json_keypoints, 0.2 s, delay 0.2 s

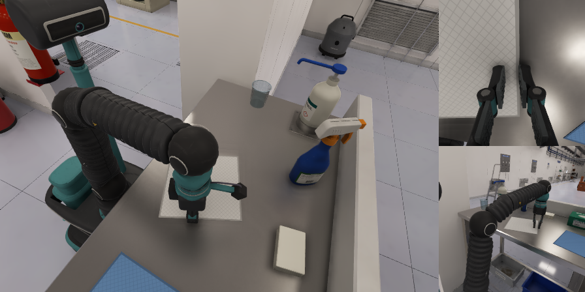R 470 -88 896, 0 1 -100, 38 -93 -1, 16. Camera 573 -294 1410, -19 63 -76, 92 38 9
{"arm": {"points": [470.6, -88.6, 1016.0, 463.4, -71.0, 896.1, 476.9, -104.4, 895.8]}}

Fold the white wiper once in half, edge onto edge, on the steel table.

{"arm": {"points": [469.4, -85.4, 1011.7, 463.9, -72.3, 891.8, 473.8, -97.0, 891.6]}}
